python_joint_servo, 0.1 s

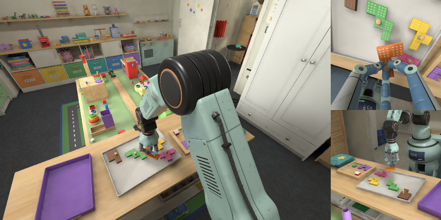R joints 1 27 109 1 37 99, 458 -6 120, 1 1 -100, -19 -98 -1, 9, tips 0 -11 146, 12 6 146, -12 6 146. Torso joints 287. Base. Camera 44 164 750, 66 -42 -63, -54 -84 0
arm.servo_j([0.018, 0.463, 1.906, 0.021, 0.642, 1.723])
arm.gripper.move(0.009)
arm.move_thumb(0.000, -0.011, 0.146)
arm.move_index(0.012, 0.006, 0.146)
arm.move_middle(-0.012, 0.006, 0.146)
torso.move(0.287)
base.move(0.000, 0.000, 0.000)

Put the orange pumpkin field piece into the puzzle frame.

arm.servo_j([0.157, 0.463, 1.909, 0.035, 0.643, 1.390])
arm.gripper.move(0.000)
arm.move_thumb(0.000, -0.004, 0.143)
arm.move_index(0.001, 0.000, 0.141)
arm.move_middle(-0.001, 0.001, 0.140)
